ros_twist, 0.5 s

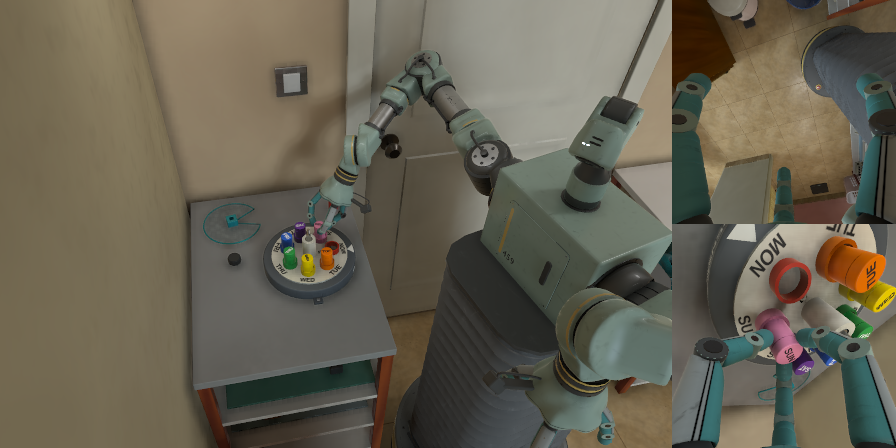R 343 -473 907, 46 5 -89, 88 7 46, 27, tips 0 -21 146, 19 11 146, -19 11 146. L 337 301 1220, 0 0 -100, 0 -100 0, 142, tips 0 82 147, 71 -41 147, -71 -41 147. Base. Camera 725 472 1930, -29 -64 -71, -91 41 0

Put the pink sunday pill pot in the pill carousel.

right_twist: {linear: {x: 0.000, y: 0.000, z: -0.001}, angular: {x: 0.00, y: 0.00, z: 0.00}}
right_gripper: {position: 0.033}
right_thumb: {thumb_x: 0.000, thumb_y: -0.018, thumb_z: 0.005}
right_index: {index_x: 0.028, index_y: 0.013, index_z: 0.009}
right_middle: {middle_x: -0.028, middle_y: 0.013, middle_z: 0.009}
left_twist: {linear: {x: 0.000, y: 0.000, z: 0.000}, angular: {x: 0.00, y: 0.00, z: 0.00}}
left_gripper: {position: 0.142}
left_thumb: {thumb_x: 0.000, thumb_y: 0.000, thumb_z: 0.000}
left_index: {index_x: 0.000, index_y: 0.000, index_z: 0.000}
left_middle: {middle_x: 0.000, middle_y: 0.000, middle_z: 0.000}
cmd_vel: {linear: {x: 0.000, y: 0.000}, angular: {z: 0.000}}
